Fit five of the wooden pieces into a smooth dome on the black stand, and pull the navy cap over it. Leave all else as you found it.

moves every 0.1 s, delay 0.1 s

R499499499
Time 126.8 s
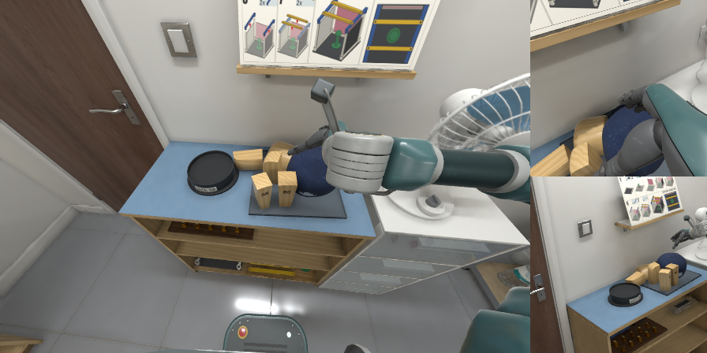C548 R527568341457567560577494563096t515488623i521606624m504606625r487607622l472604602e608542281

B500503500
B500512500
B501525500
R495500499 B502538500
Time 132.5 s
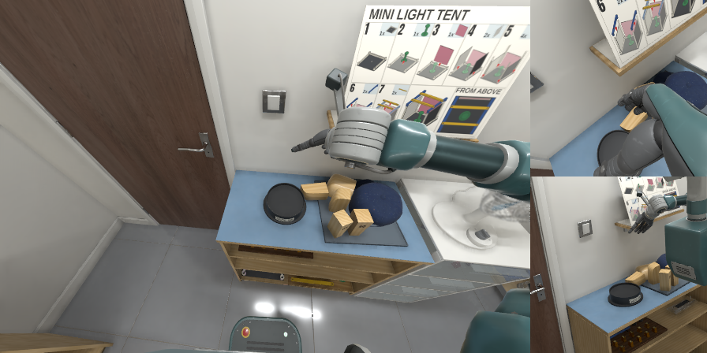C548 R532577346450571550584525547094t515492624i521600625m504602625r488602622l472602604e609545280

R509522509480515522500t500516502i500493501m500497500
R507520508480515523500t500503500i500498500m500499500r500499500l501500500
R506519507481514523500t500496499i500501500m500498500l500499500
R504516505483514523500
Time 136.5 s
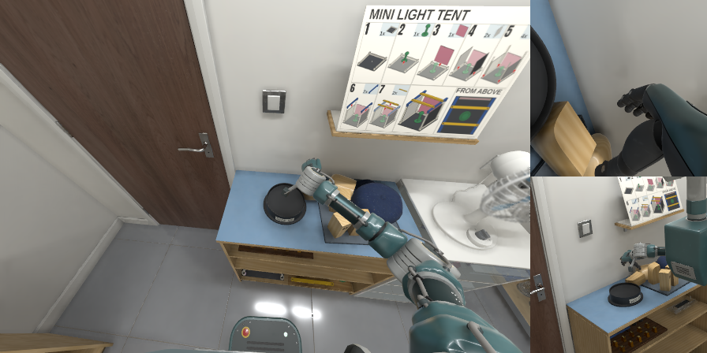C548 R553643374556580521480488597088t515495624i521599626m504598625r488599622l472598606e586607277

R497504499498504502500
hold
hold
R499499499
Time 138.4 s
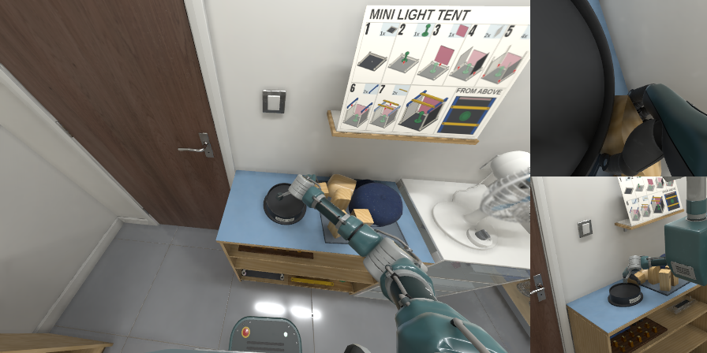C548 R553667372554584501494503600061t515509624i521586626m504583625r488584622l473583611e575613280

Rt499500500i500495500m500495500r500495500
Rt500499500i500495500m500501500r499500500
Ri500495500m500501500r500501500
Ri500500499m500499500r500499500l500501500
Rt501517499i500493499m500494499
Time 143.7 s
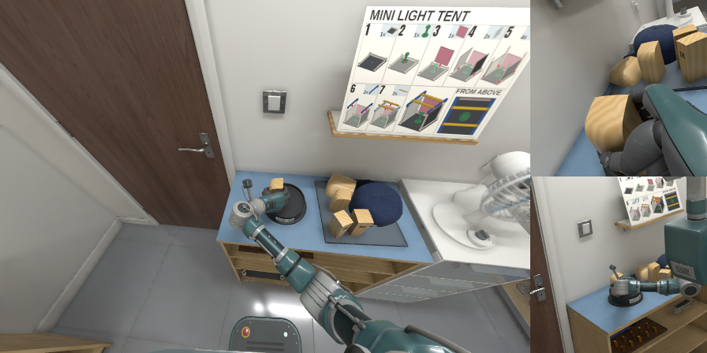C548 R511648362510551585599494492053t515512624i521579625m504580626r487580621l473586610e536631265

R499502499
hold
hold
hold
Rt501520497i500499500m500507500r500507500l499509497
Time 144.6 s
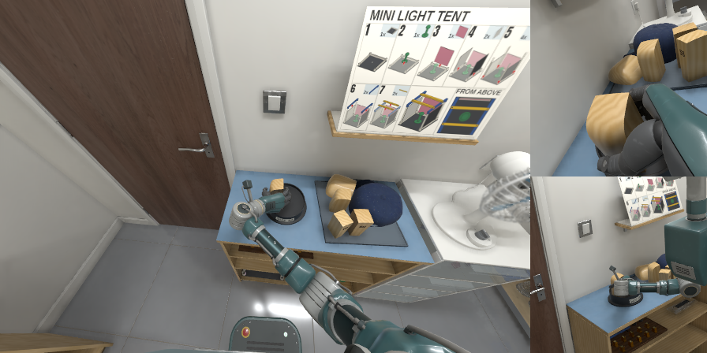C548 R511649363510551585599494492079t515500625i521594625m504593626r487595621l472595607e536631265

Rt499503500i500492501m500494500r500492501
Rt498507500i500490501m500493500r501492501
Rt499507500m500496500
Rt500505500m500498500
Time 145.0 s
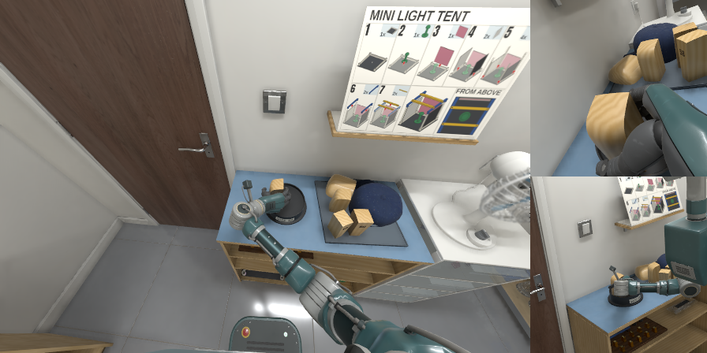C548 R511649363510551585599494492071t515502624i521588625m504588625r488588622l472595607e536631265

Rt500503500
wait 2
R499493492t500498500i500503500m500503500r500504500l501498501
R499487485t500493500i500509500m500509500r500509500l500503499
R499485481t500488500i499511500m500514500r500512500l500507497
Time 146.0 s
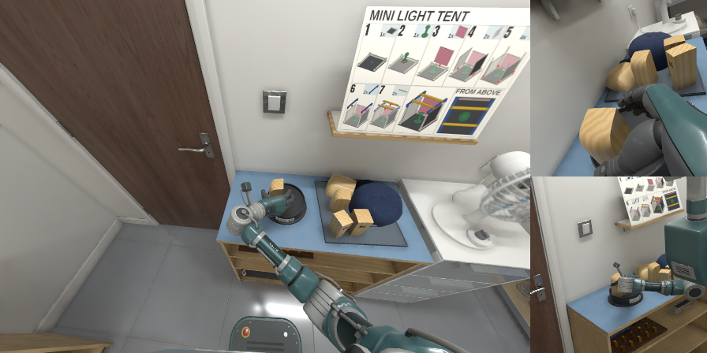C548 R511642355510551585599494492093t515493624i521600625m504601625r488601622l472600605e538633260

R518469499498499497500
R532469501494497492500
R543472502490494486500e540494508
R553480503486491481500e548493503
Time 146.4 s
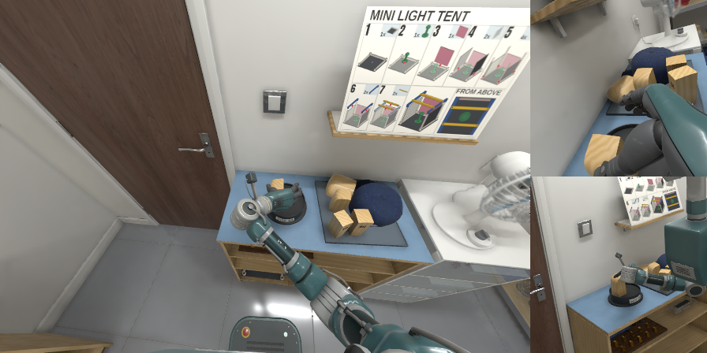C548 R518630354511554583599488494094t515492624i521602626m504602625r488601622l472600605e544632262

R557489503483489479500e547494493
R555496502481488478500e549491490
R552500502481486478500e553485492
R549502503480485480500e555479493
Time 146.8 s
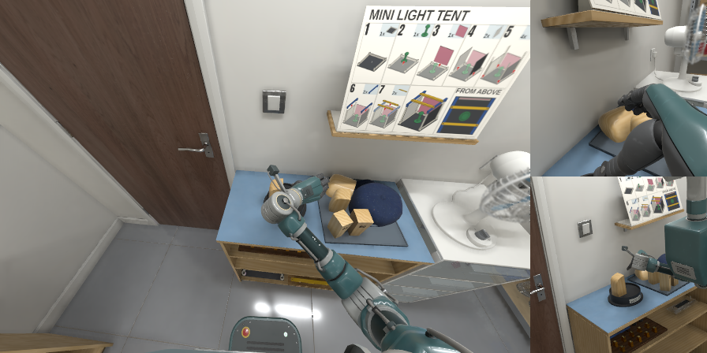C548 R541625355517568571591462515094t515492624i521602626m504602625r488601622l472600605e564629261

R547503503479485481500e554475493
R546503503479484482500e552471492
R546504503479483483500e550468490
R547504503479483484500e548463489
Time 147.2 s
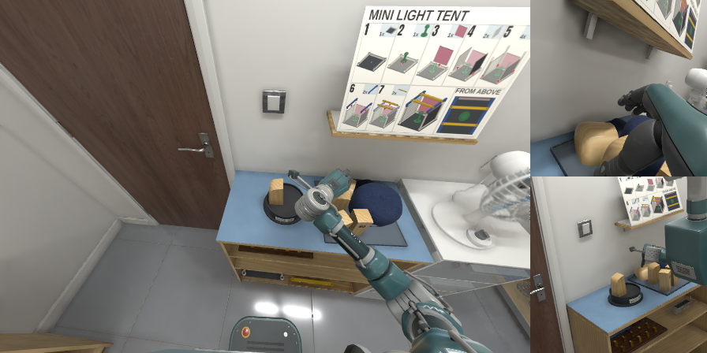C548 R561627356524581553571448547094t515492624i521602626m504602625r488601622l472600605e586619258

R548505503479483485500e545460490
R549506503478482487500
R550507503477481488500
R552507504478482489500
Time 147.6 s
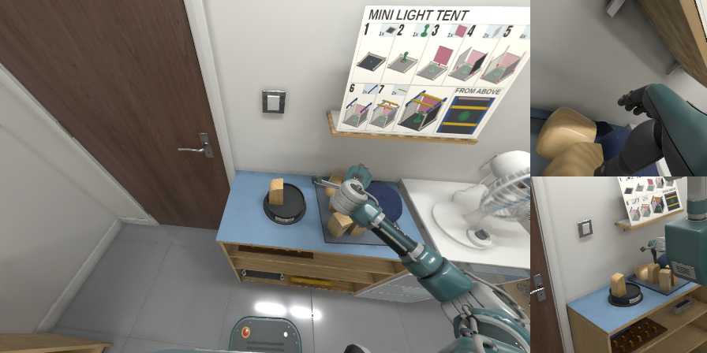C548 R582630357531589533544455578094t515492624i521602626m504602625r488601622l472600605e604603254

R552508503479483491500
R548508503482486494500
R542507502486489496500
R535507501490492497500
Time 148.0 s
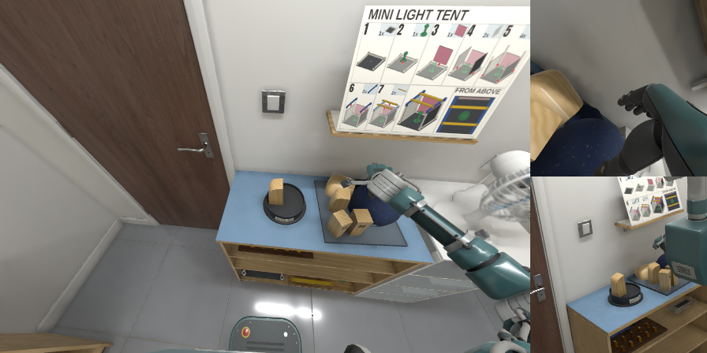C548 R606634359538592513517480596094t515492624i521602626m504602625r488602622l472600605e615587251

R529505501493494498500
R517502500
R505501499
hold
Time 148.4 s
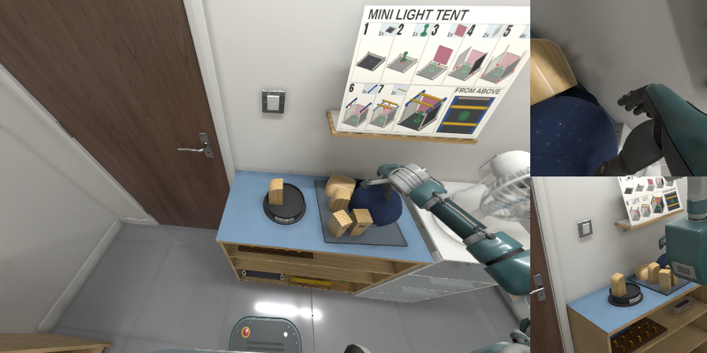C548 R617635359539592508510488599094t515492624i521602626m504602625r488602622l472600605e616584251

R498499499
hold
hold
R499511496
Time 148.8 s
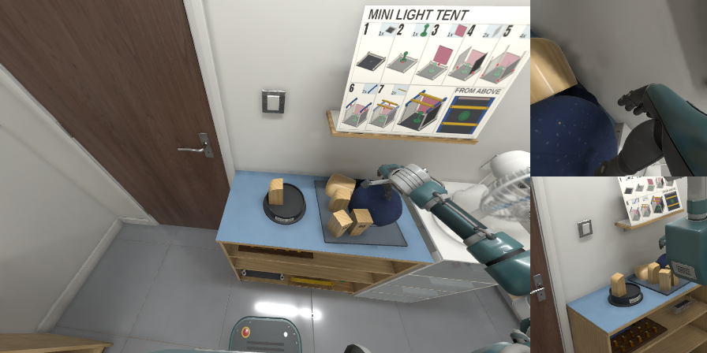C548 R617636359539592508510488599094t515492624i521602626m504602625r488602622l472600605e616584251

R498521493
R498523493e499504498
R499517496500499499500
R499514498
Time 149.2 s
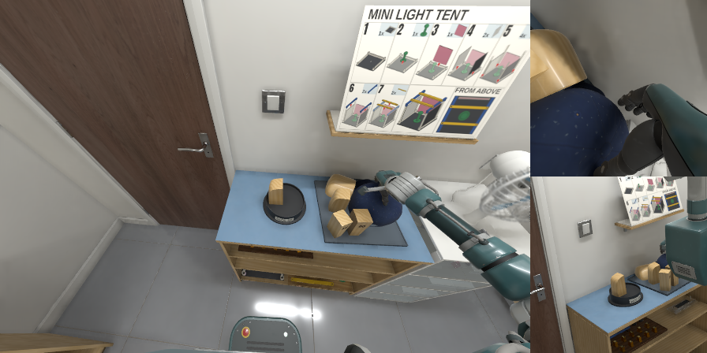C548 R616643357539592508510488599094t515492624i521602626m504602625r488602622l472600605e615586250

R498515499
R499514499
R499513499i500499500
R499508498i500498500
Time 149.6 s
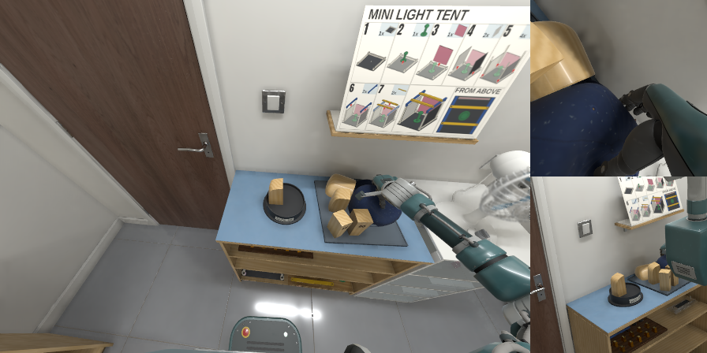C548 R617650357539592508509487599095t515492624i521603625m504602625r488602622l472600605e614589251

hold
Rm500499500
R499500499i500498501
Rt500504501i500495501m500497500r500499500l500498501
Rt500506500i500493500m500495500r500496500l500496502
Rm500495500l500496502
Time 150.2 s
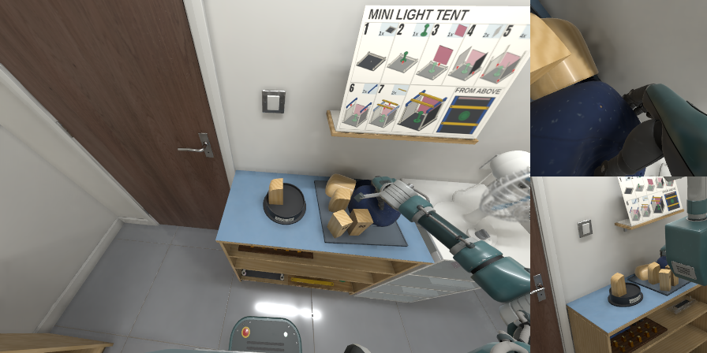C548 R617651357540591508509487599092t515494624i521600625m504600625r488601622l472599605e614589251

Rt500504500i500495500m500495500r500496500l500496502
Rt500505500i500493501m500495500r500496500l500496502
Rt500506500i500492501m500495500l500496502
Rm500495500r500496500l500496501
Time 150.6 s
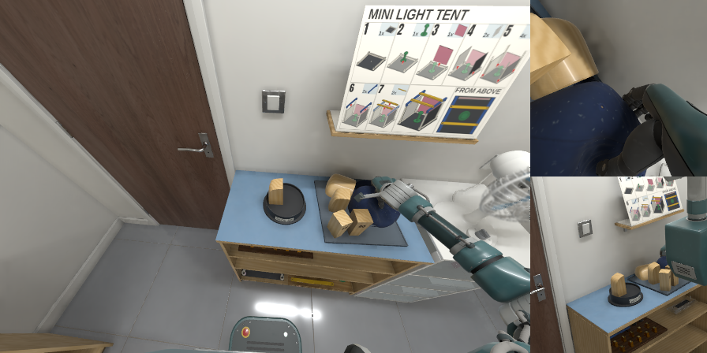C548 R617651357540592508509488599080t515500624i521595625m504595625r488595622l472593608e614589251

Rt500505500i500495500m500495500r500496500l500496501
Rt500506500i500495500m500495500r500496500l500495500
Rt500506500i501495500m500495500r500496500l500498500
Rt500502500i501495500m500495500r500496500l500501499
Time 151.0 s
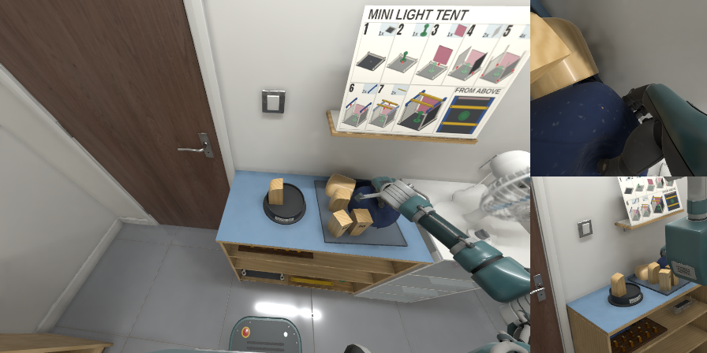C548 R617651357540592508509488599073t515502624i520590625m504590625r488591622l473584611e614589251

Ri500494500m500495500r500496500l499503498
Ri500494500m500495500r500496500l499504498
Ri500494500m500495500r500496500
Ri500494500m500495500r500496500l499508498
Ri500494500m500495500r500495500
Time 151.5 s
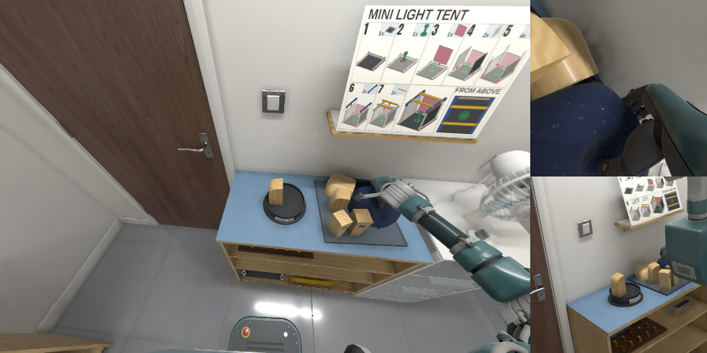C548 R617651357540592508509488599069t514501624i521585625m504585625r488585622l473583611e614589251

Rm500495500r500495500
Ri500495500m500495500r500495500
Ri500495500m500495500r500495500
Ri500495500m500495500r500495499
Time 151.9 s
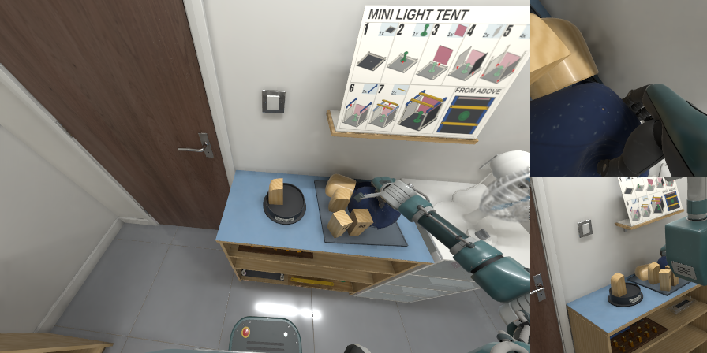C548 R617651357540592508509488599065t514501624i521582625m504580625r488581622l472590609e614589251

Ri500495500m500495500r500495499
Ri500495500m500494500r500494500
Ri500495500m500494500
Ri500495500m500494500r500495500
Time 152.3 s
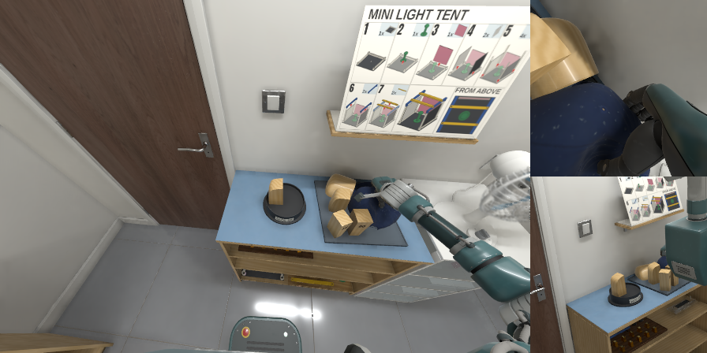C548 R617651357540592508509488599061t514501624i521578625m504575626r488576622l472590609e614589251

Ri500495500m500494500r500494499
Ri500495500m500493499r500494499
Ri500494500m500496499r500494499
Ri500494500m500498499r500494500
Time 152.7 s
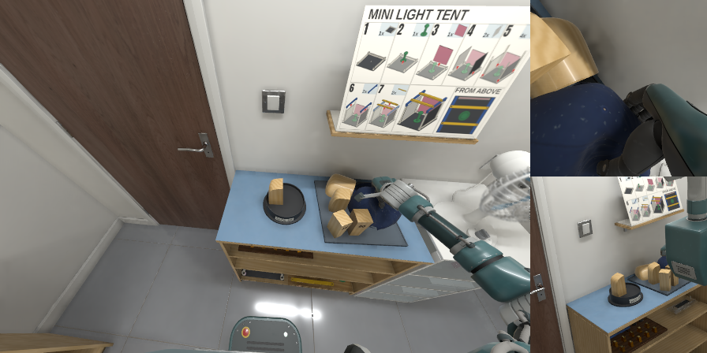C548 R617651357540592508509488599059t514500624i521574626m504573626r488573622l472590609e614589251

Rt501503501i500494500
Ri500493499r500499499
Ri500492499
Rt501502500i500492499
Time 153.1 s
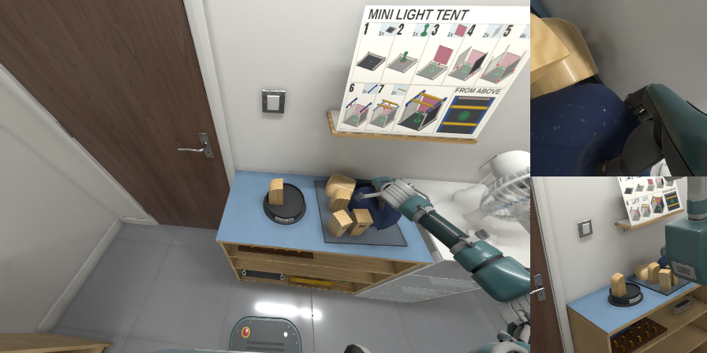C548 R617650357540592508509488599059t514498624i521572626m504572626r488573622l472590609e614589251

Rt501507501i500496499m500498499
Rt501512501i500494498m500497499
Rt501516501i500492498m501496499
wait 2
Rm500496499
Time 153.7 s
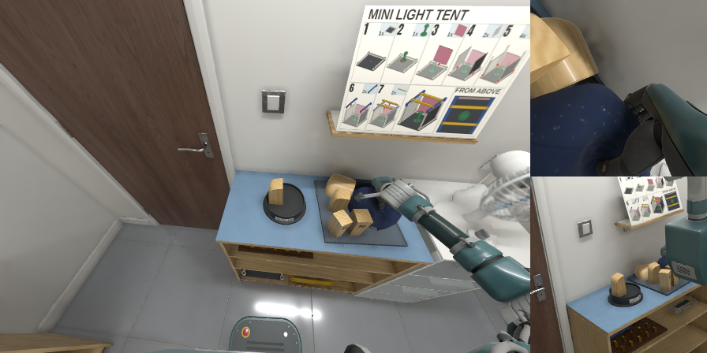C548 R617651357539592508509488599058t514498624i521571626m504572625r488574622l472590609e614589251

hold
Rt501513501i500492498
Rt500511501i500493499m500497499r500499500
R499498499t500509501i500494499
R499494499t500508501
R499491499i500495499m500498500
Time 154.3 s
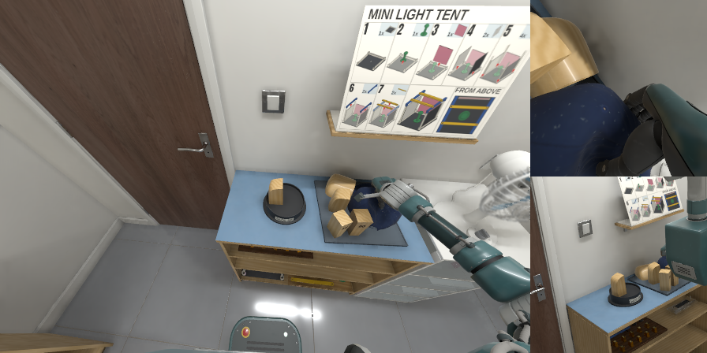C548 R617651357540592508509488599059t515498624i521571626m504572625r488574622l472590609e614589251

R498488499t501507501
R498488499t501506501
R498488499
R499488499t501504500i500496499
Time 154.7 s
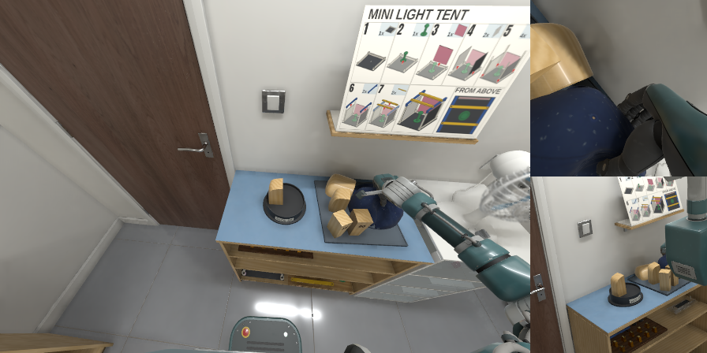C548 R616646357540592508509488599057t515499624i521571626m504572626r488573622l472590609e615588250

R499488499
R499488499
Rt500504501i500496500m500499500
R499496499i500496500m500498500
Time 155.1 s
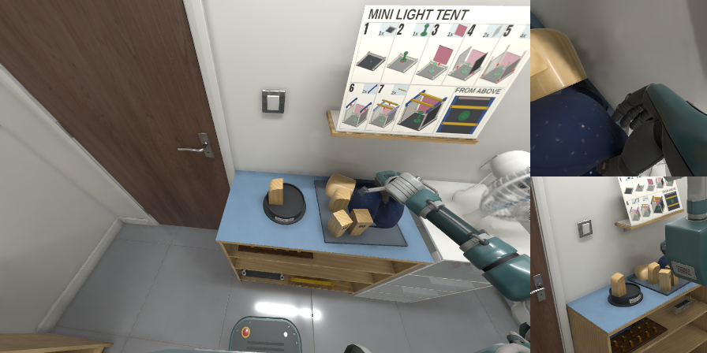C548 R616642357540591508509488599053t515502624i521569625m504570625r488573622l472590609e615586250

hold
Rt500502500
Rt500505500i499496499m500499499r500499500
Rt500518499i499490497m500496498r500498500
R499498498t501533495i499482494m500492497r500496499l500499500
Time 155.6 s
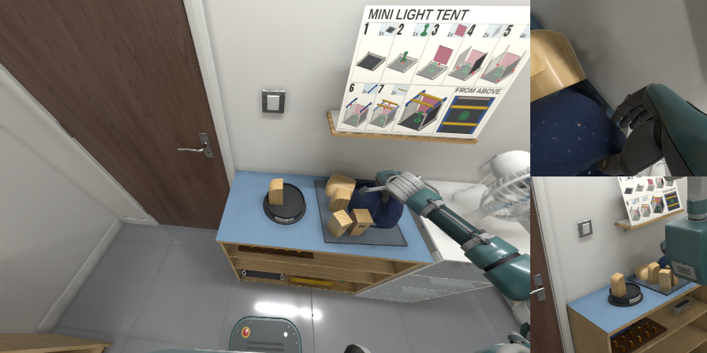C548 R616641357540592508509488599047t516505625i521567625m504568625r488572622l472590609e616585250

Rt503542490i499477492m500488497r500495499l500498501
R499498498t503537488i499474492m500486497r500495499
R499499499t503525490i499478493m501487498l500498501
R499498499t502519492i500479493m501488498r500497500
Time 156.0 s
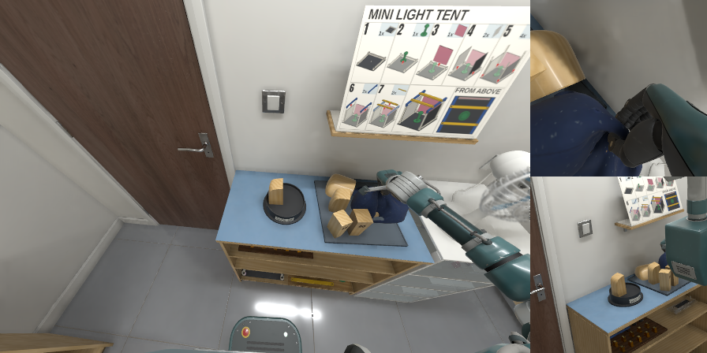C548 R617641357540592508509487599001t516537620i518553622m504555622r488567621l472588609e616585250

Rt503521490i500477492m501489498r500497500l500499500
R499499498t502524488i497476490m500488496r500497500l500501500
R499499499t502528486i496475488m500487495r500497500
R499498499t503530485m501487495r500497500
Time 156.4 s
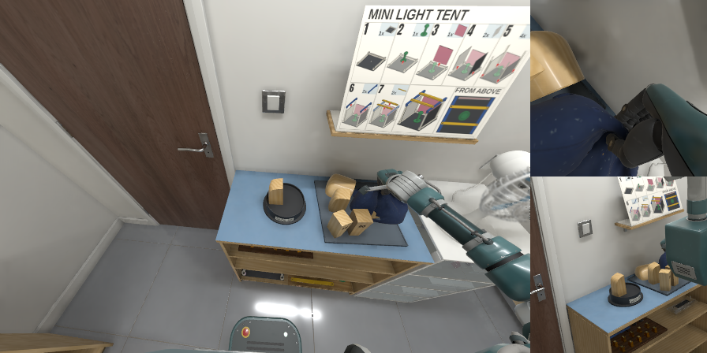C548 R617640357540592508509487599000t517534622i521549625m504548623r488563621l473586610e616585250

R499498499t503531485r500497499
R499497499t503533484r500497499
hold
R499497499t502534483m502491495
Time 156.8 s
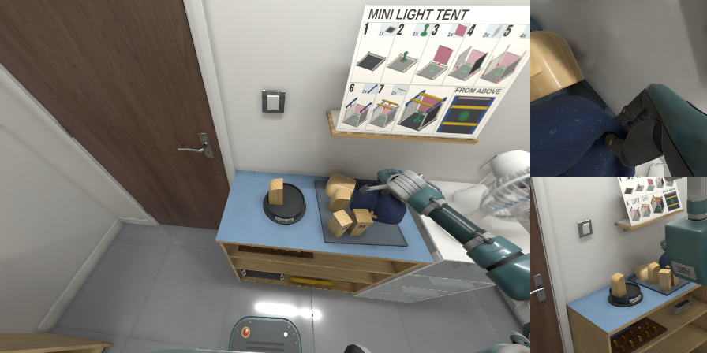C548 R617640357540592508509488599000t518534622i521548625m503544624r488560620l472587610e616585250

Rr500499500
Rr500499500
Rr500499500
Rr500499500
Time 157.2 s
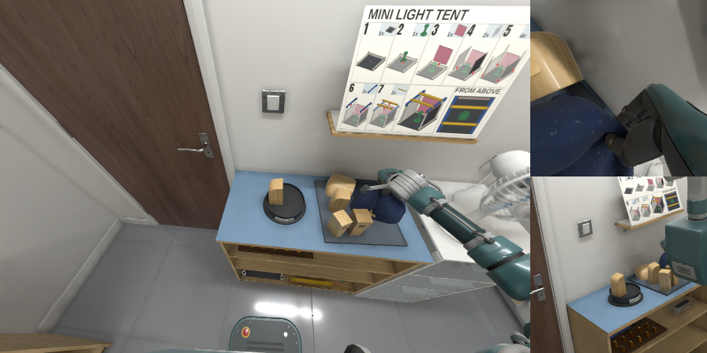C548 R617639357540591508509488599000t518534622i522549625m505544624r488559620l472587610e616584250

Rr500499500
R498492498r500499500
R498483498r500499500
R499476499r500499500
R499475499r500499500
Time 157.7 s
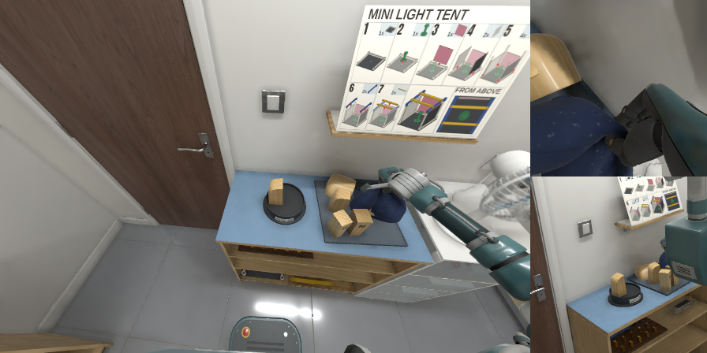C548 R616636357540592508509488599000t518534622i522549625m505544624r488558620l472587610e617583249

R498475499r500499500
R499475499r500499500
R498473498r500499500
R498471497r500499500
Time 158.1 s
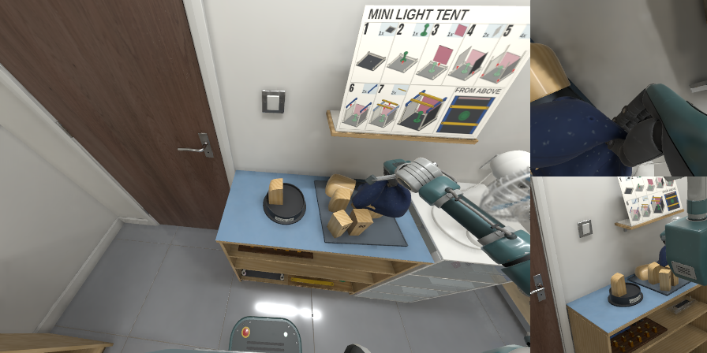C548 R616626357540591508509487599000t518535622i522549625m505544624r488556620l472587610e618580249

R498469495r500499500
R498469492r500499500
R498469489r500499500
R498470486r500499500
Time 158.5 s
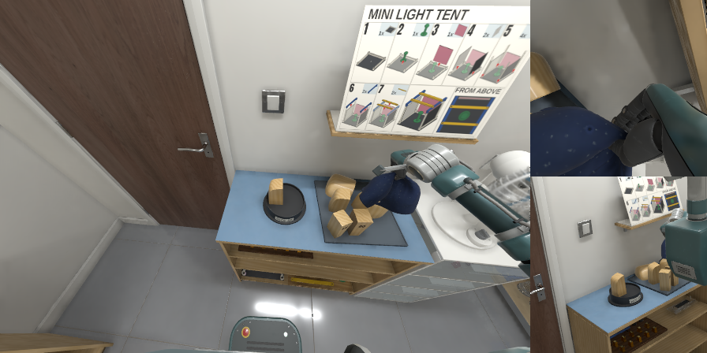C548 R616614356540591508509487599000t518535622i522549625m505544624r488555620l472587610e619575248

R498479488r500499500
R498490494r500499500
Rr500499500
Rr500499500
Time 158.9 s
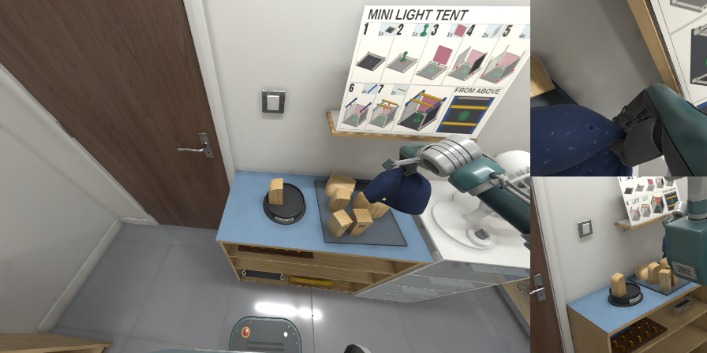C548 R616606352540591508509487599000t517535622i522549625m505544624r488554620l472587610e621570246

Rr500499500
Rr500499500
Rr500499500
R498499498r500499500
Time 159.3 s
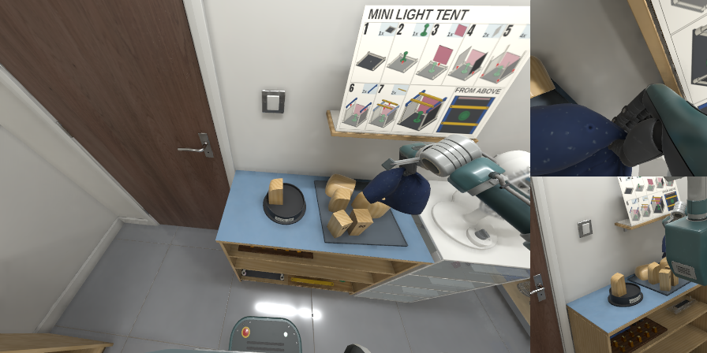C548 R616606352540592508509487599000t517535622i522549625m505544624r488553620l472587610e621570246

R498499498r500499500
Rr500499500
Rr500499500
Rr500499500
R498495497r500498500
R495483492
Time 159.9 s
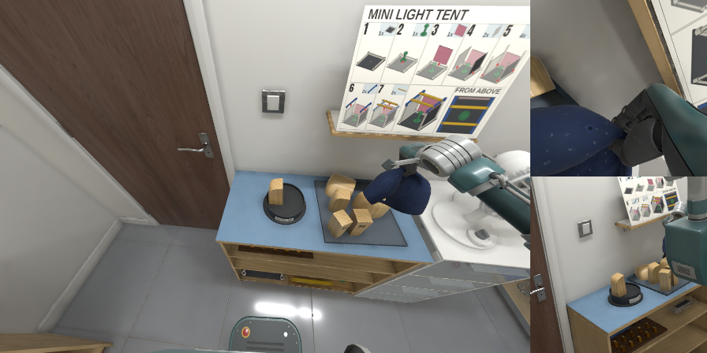C548 R616606352540592508509488599000t517535622i522549625m505544624r488552620l472587610e621570245

R490472488501498500500
R480469487502497500500r500498499
R469473488502497500500
R457480492502496500500e499500507
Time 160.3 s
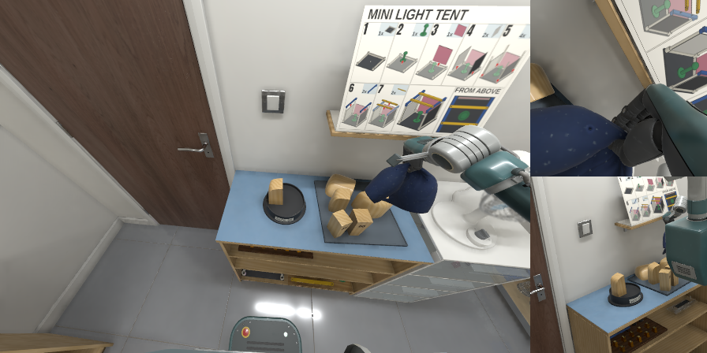C548 R610596348539591511506486599000t517535622i522549625m505544624r488550620l472587610e622566243

R449486495502495500500
R446490497502495500500
R444492498502496500500
R443493500502496500500
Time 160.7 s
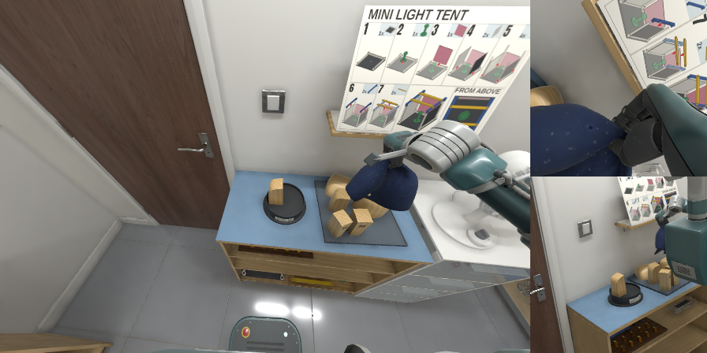C548 R590590346538591516500482598000t517535622i522549625m505544624r488549619l472587610e621569249

R442494502502495499500
R441494503502495499500
R440494504501495499500
R440495505501495500500
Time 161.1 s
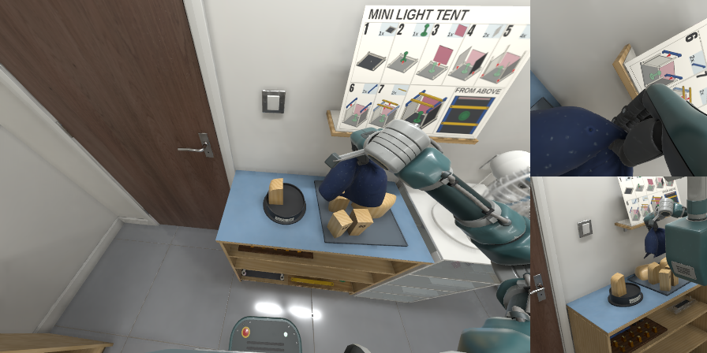C548 R563588348538590522492480598000t517535622i522549625m505544624r488549619l472587610e609581271

R441495505501495500500
R441495505502495499500
R441496505502495499500e461504538
R441498505501495499500e460502535
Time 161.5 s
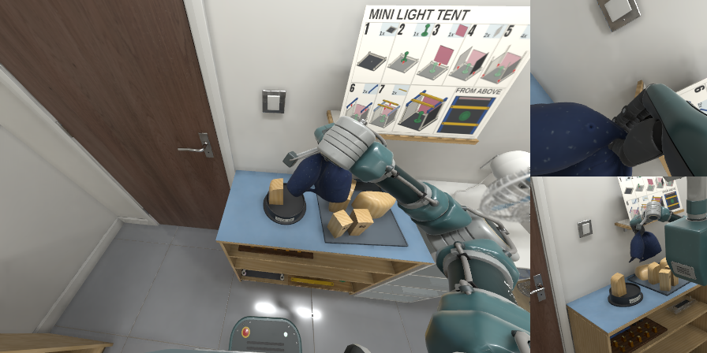C548 R542587350537589526486478596000t517535622i522549625m505544624r488549619l472587610e598585284

R443500506500495500500e459502531
R446503506500496500500e461503526
R449505507500496500500
R451507507500495499500
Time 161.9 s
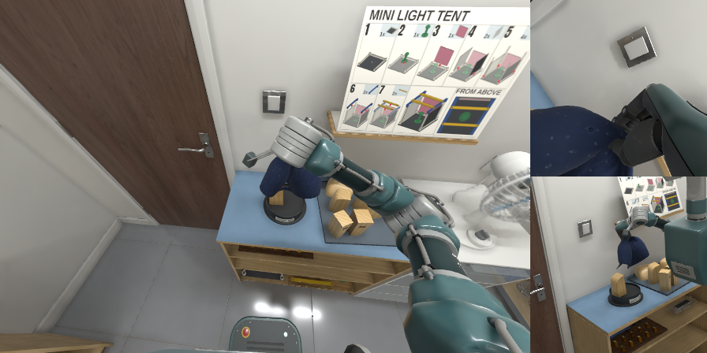C548 R519588353536589528480478595000t517535622i522549625m505544624r488549619l472587610e580586298

R451508507500495499500
R452509507500495499500
R452510507500495500500
R453514506499496500500e467501509
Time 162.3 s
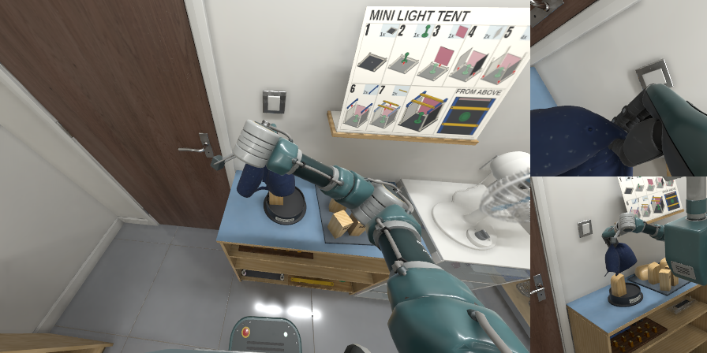C548 R499591357535589530473478594000t517535622i522549625m505544624r488549619l472587610e565587304

R457519505499496500500
R465521503499497500500
R473524501499497500500
R479525500498498500500
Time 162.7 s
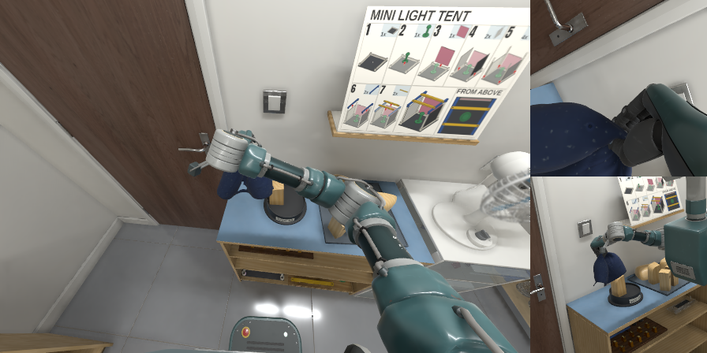C548 R483599359534589530469480593000t517535622i522549625m505544624r488549619l472587610e552589307

R481528499498498500500
R482528499498498500500
R483529499498498500500
R483529499498498501500
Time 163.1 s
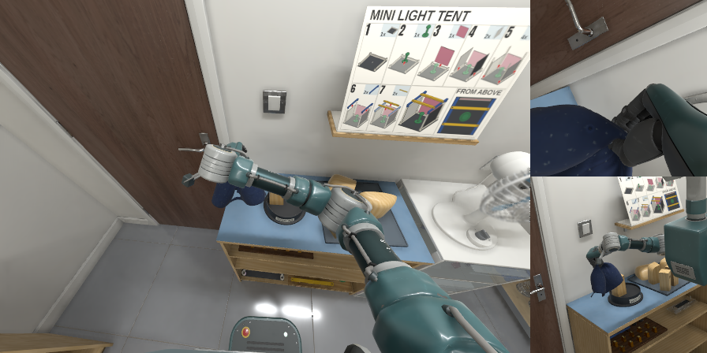C548 R476611359533590529466483593000t517535622i522549625m505544624r488549619l472587610e546593305

R485526499498499501500e491507497
R491515499
hold
hold
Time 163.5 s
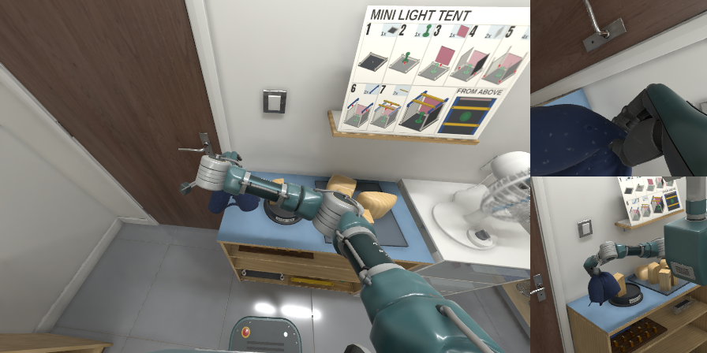C548 R471620359532591527465485592000t517535622i522549625m505544624r488549619l472587610e543596304

hold
hold
hold
R500499499
